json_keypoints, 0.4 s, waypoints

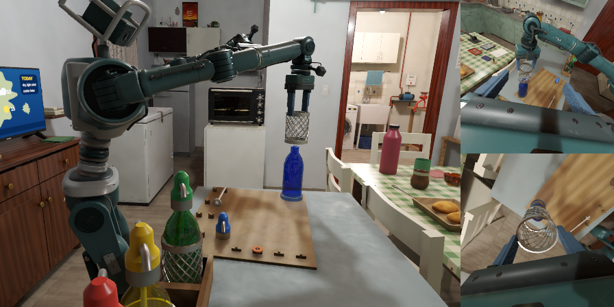R 635 -253 318, 0 1 -100, -90 -43 0, 77. L 596 -9 499, -3 -93 -37, -100 4 0, 110. Base. Camera 37 -1167 421, 35 91 -23, 93 -36 2
{"right": {"points": [634.9, -254.0, 438.2, 678.5, -232.6, 318.2, 591.0, -273.9, 318.1]}, "left": {"points": [599.9, 102.4, 543.9, 530.8, -6.5, 499.4, 660.7, -11.4, 499.2]}, "base": [0.0, 0.0, 0.000]}

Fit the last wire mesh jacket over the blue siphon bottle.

{"right": {"points": [633.4, -253.4, 303.0, 673.5, -233.9, 183.0, 593.0, -271.8, 182.9]}, "left": {"points": [600.1, 102.6, 543.8, 530.9, -6.3, 499.4, 660.8, -11.1, 499.1]}}
